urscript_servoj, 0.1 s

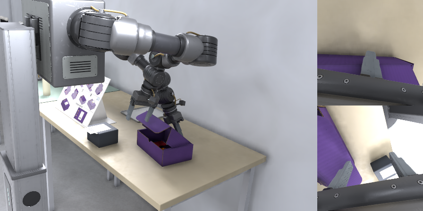R joints 81 12 -107 110 -60 -4 101, 363 -23 199, -20 22 -95, -97 7 22, 84. L joints 72 -2 -121 59 -31 -10 -34, 602 -33 75, 31 -30 -90, -17 -95 26, 0. Torso joints 917. Base. Camera -340 -1161 716, 55 77 -32, 82 -56 6
servoj([1.4206, 0.2112, -1.8727, 1.9206, -1.0541, -0.0684, 1.7566]) # right
rq_move(60) # right
servoj([1.2522, -0.0386, -2.1198, 1.0255, -0.5394, -0.1726, -0.5878]) # left
rq_move(255) # left
set_torso([0.917])
set_base([0.000, 0.000, 0.0000])

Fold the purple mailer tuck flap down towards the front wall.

servoj([1.4143, 0.2106, -1.8817, 1.8644, -1.0465, -0.0754, 1.6996]) # right
servoj([1.2498, -0.0371, -2.1184, 1.0287, -0.5386, -0.1812, -0.5826]) # left
set_base([0.000, 0.000, 0.0001])
